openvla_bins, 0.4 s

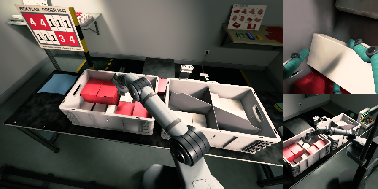R -110 -29 1051, 8 20 98, 79 58 -18, 105. Base. Head 10 49. Camera 871, 0 -66 -75

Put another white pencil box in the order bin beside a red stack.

128 145 147 128 128 128 175 128 128 128 128 128
